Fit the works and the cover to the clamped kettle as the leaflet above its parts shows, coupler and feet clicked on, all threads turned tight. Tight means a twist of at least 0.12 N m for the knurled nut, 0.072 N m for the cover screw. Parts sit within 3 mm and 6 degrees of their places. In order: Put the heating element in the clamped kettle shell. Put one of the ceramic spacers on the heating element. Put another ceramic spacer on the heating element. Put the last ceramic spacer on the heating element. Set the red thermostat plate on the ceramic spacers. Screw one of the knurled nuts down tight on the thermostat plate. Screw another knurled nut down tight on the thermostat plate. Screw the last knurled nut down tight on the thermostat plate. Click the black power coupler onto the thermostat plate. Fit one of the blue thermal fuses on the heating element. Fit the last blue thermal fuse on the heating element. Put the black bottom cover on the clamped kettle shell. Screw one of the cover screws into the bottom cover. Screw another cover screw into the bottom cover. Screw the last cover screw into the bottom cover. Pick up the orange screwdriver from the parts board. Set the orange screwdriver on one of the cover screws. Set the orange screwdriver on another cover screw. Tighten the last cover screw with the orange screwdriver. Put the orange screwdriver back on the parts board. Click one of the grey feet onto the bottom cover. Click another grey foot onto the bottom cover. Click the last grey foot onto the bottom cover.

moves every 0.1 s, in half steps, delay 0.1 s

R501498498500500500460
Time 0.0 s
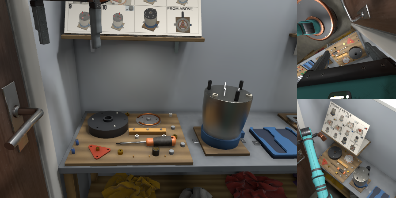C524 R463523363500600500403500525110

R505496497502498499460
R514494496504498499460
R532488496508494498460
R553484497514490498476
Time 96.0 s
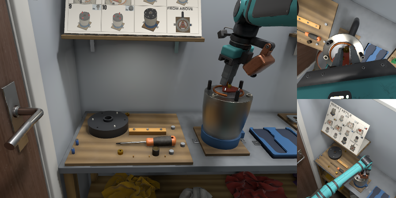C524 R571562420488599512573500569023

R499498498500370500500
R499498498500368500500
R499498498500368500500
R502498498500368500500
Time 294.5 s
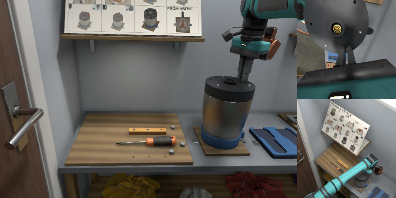C524 R584558421500600500468500595008

R499498498500636500500
R498498498500636500500
R498498498500636500500
R499498498500638500500
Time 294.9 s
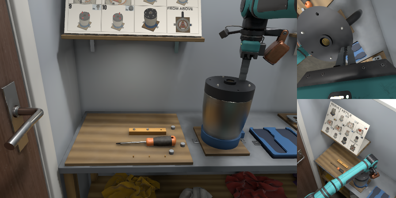C524 R584558421500600500544500590008

R499498498500638500500
R500498497500630500500
R500498497500602500500
R499498497499568502500
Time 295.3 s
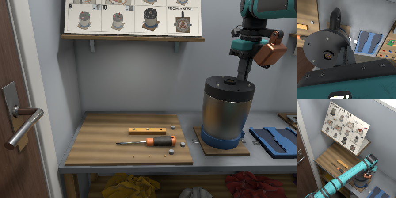C524 R584558421501600500594499534008

R499498498499534502500
hold
R498498498500504500500
hold
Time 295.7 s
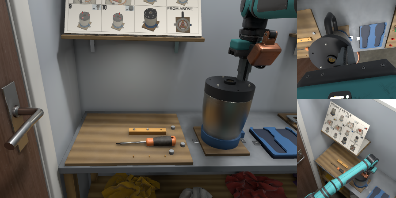C524 R584558421500600500599500513008

hold
R498498498500500500510
R498498498500500500507
hold
hold
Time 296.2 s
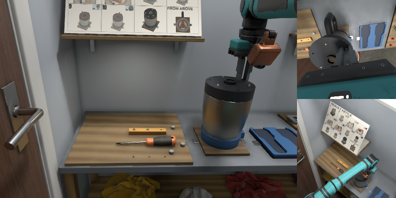C524 R584558421500600500599500513015

hold
R500498498
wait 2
R500490498
R497480496
R488468484502494500500
R477462473504486499500
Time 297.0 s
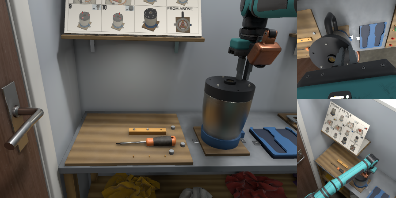C524 R584557421500600500599500513015

R460466454508474499500
R443474438508464499509
R421484423510452500500
R408492417508444500500
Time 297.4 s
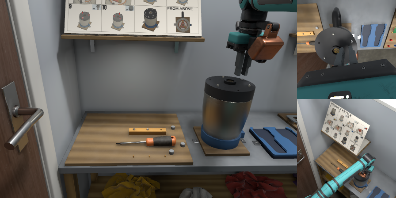C524 R578552415500600503597499525023

R400500421506442500500
R398508428504442502500
R396518445500440500500
R396526459496438500500
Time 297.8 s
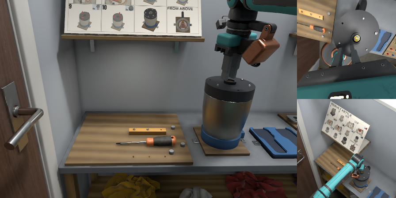C524 R563551402499600507584497554024

R401536477492436497500
R408546491491436495500
R411554502492434494500
R412558508491432492500
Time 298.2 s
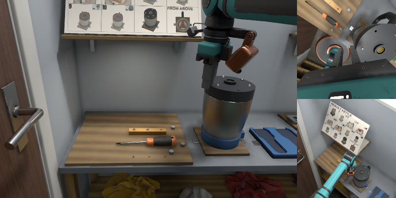C524 R546557397499600504560497580024

R413558515492430491500
R416556518494430492500
R416552519495428493500
R419550522498428492500
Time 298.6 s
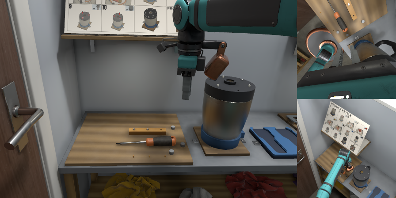C524 R532567399504600500524499597024

R422546523499428492500
R427544522502428492500
R432544523503428492500
R437546523505430493500
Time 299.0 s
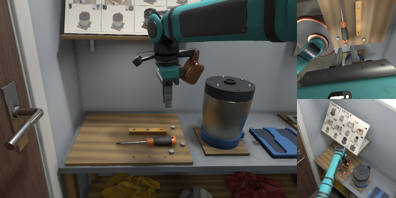C524 R519575403509600501482500598024

R440548526506430493500
R443550528507430494500
R445556532506428494500
R445560535506428495500
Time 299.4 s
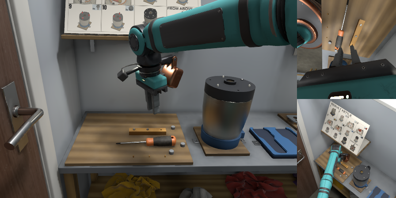C524 R508583407512599508444500583024

R445564537504430498500
R447564540503434500500
R454560538500444500500
R461556536500454500500
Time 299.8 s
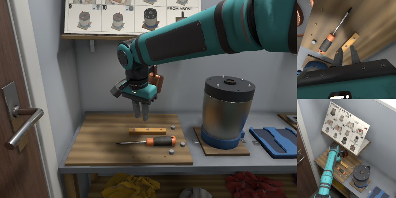C524 R499594414509598515415500553024

R473544525500468500500
R485532515501480502500
R493516505
hold
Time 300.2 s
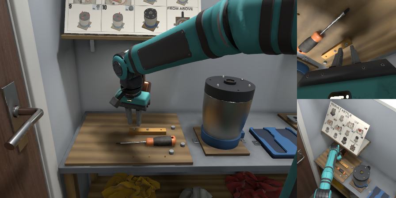C524 R493603419506599516406501533024

hold
R501498497500500500500
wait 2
R503504497
R503512497
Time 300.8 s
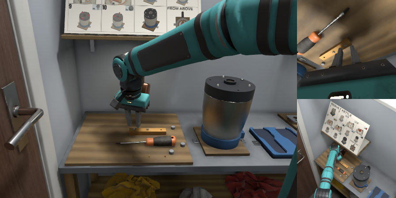C524 R493604419505599516405500532024

R503518497
R502516499
R502510499
hold
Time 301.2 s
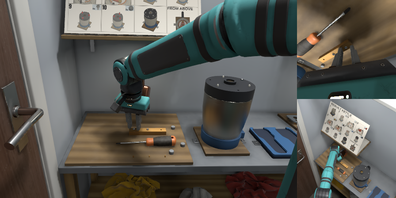C524 R493607419505599516405500532024

hold
R501498497500500500477
hold
hold
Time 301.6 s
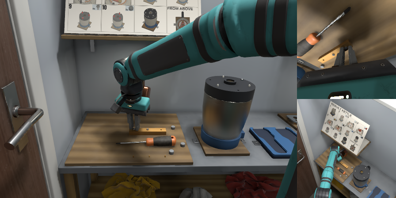C524 R493607419505599516405500532008

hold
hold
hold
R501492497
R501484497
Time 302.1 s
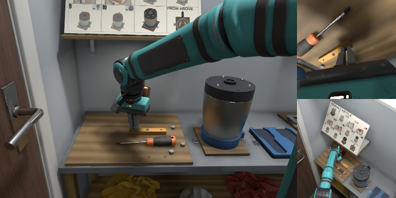C524 R493607419505599516405500532007

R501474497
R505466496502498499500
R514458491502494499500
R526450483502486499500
